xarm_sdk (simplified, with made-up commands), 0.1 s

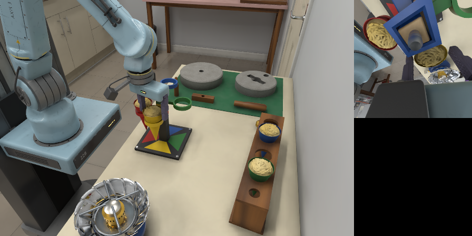R 401 16 166, 0 0 -100, 96 -27 0, 67. Base. Camera 687 -497 568, -27 75 -61, 95 32 -3
arm.set_servo_cartesian([401.1, 16.5, 165.5, 179.9, 0.1, 74.6])
arm.set_gripper_position(788)
base.move(0.0, 0.0, 0.0)

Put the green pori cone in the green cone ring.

arm.set_servo_cartesian([401.0, 16.5, 174.5, 179.8, 0.1, 74.6])
